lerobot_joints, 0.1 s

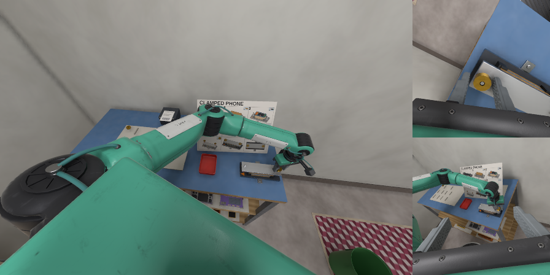R joints 0 63 51 123 -55 90 -10, 379 -406 1373, 44 78 -45, 81 -56 -18, 110. L joints 72 -2 -95 68 -106 79 -66, 588 -121 921, 2 1 -100, -66 75 -1, 40. Torso joints 772. Base. Head 30 50. Camera 122 35 1558, 55 32 -77, 50 -87 0
{"right_j1.pos": -0.2, "right_j2.pos": 62.6, "right_j3.pos": 51.4, "right_j4.pos": 122.8, "right_j5.pos": -54.6, "right_j6.pos": 90.1, "right_j7.pos": -10.3, "right_grip.pos": 100, "left_j1.pos": 72.1, "left_j2.pos": -1.7, "left_j3.pos": -95.5, "left_j4.pos": 67.8, "left_j5.pos": -106.3, "left_j6.pos": 78.8, "left_j7.pos": -66.4, "left_grip.pos": 36, "t1.pos": 771.8, "forward.pos": 0.0, "left.pos": 0.0, "turn_left.pos": 0.0, "pan.pos": 30.0, "tilt.pos": 50.0}

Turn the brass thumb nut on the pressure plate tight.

{"right_j1.pos": -0.2, "right_j2.pos": 62.6, "right_j3.pos": 51.4, "right_j4.pos": 122.8, "right_j5.pos": -54.6, "right_j6.pos": 90.2, "right_j7.pos": -10.4, "right_grip.pos": 100, "left_j1.pos": 71.0, "left_j2.pos": -1.7, "left_j3.pos": -93.7, "left_j4.pos": 67.8, "left_j5.pos": -108.0, "left_j6.pos": 80.2, "left_j7.pos": -39.7, "left_grip.pos": 36, "t1.pos": 771.9, "forward.pos": 0.0, "left.pos": 0.0, "turn_left.pos": 0.0, "pan.pos": 30.0, "tilt.pos": 50.0}
